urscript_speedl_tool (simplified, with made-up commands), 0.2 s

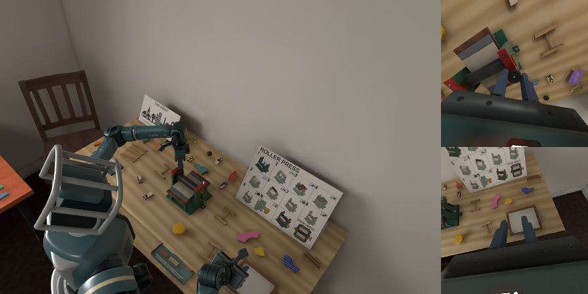R 119 1027 500, 47 72 51, 73 1 -68, 30. L -134 1134 1048, 0 100 -1, -15 1 99, 27. Base. Camera 1298, 3 69 72, 100 -5 0

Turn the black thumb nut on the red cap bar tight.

right: speedl(in_tool([0.000, 0.000, 0.000, 0.00, 0.00, 0.00]), a=5)
right: rq_move(187)
left: speedl(in_tool([0.000, 0.000, 0.000, 0.00, -0.02, 0.01]), a=5)
left: rq_move(158)
set_base([0.000, 0.000, 0.00])
